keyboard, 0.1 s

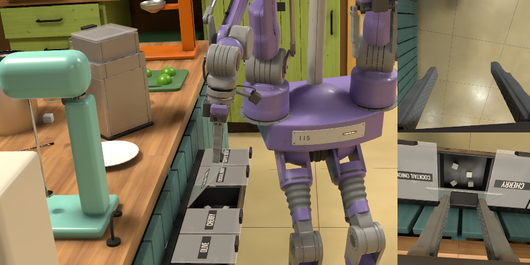R -7 668 1480, -13 99 2, -14 0 -99, 40. L 380 448 1518, 0 100 0, 99 0 13, 80. Camera 1571, -3 38 92, 100 8 0

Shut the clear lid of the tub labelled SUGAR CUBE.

R> d12 f14 s2 j4 x10
